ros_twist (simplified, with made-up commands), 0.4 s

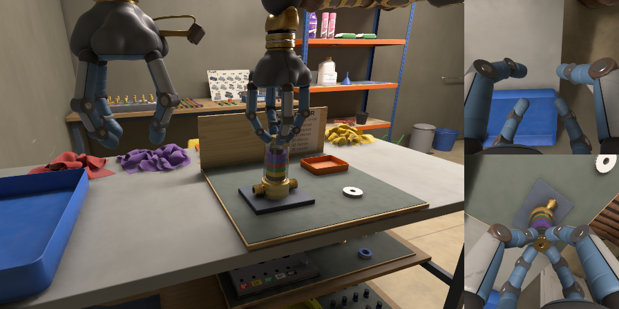R 646 43 174, 0 -1 -100, -91 41 0, 24, tips 0 -21 179, 22 0 179, 0 22 179, -22 -1 179. L 641 351 230, 0 0 -100, -87 -49 0, 70, tips 0 45 178, 44 0 179, 0 -45 179, -45 0 179. Camera 202 439 331, 80 -50 -33, -53 -85 -2

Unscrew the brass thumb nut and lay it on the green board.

right_twist: {linear: {x: 0.000, y: 0.000, z: 0.005}, angular: {x: -0.01, y: 0.01, z: 1.82}}
right_gripper: {position: 0.009}
right_thumb: {thumb_x: 0.000, thumb_y: 0.000, thumb_z: 0.000}
right_index: {index_x: 0.000, index_y: 0.000, index_z: 0.000}
right_middle: {middle_x: 0.000, middle_y: 0.000, middle_z: 0.000}
right_ring: {ring_x: -0.003, ring_y: 0.002, ring_z: 0.002}
left_twist: {linear: {x: 0.000, y: 0.000, z: 0.000}, angular: {x: 0.00, y: 0.00, z: 0.00}}
left_gripper: {position: 0.070}
left_thumb: {thumb_x: 0.000, thumb_y: 0.000, thumb_z: 0.000}
left_index: {index_x: 0.000, index_y: 0.000, index_z: 0.000}
left_middle: {middle_x: 0.000, middle_y: 0.000, middle_z: 0.000}
left_ring: {ring_x: 0.000, ring_y: 0.000, ring_z: 0.000}
